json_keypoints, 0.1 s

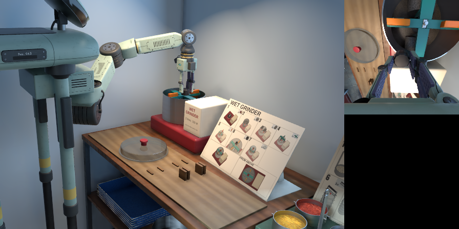R 781 98 1033, 0 0 -100, 100 4 0, 38. Base. Camera -265 -1237 1479, 56 76 -33, 82 -58 4
{"arm": {"points": [780.1, 98.1, 1153.3, 751.7, 96.8, 1033.2, 809.6, 98.9, 1033.4]}, "base": [0.0, 0.0, 0.000]}

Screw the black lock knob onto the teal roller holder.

{"arm": {"points": [804.4, 133.5, 1153.3, 781.2, 129.6, 1033.2, 828.5, 139.3, 1033.4]}, "base": [0.1, -0.1, 0.000]}
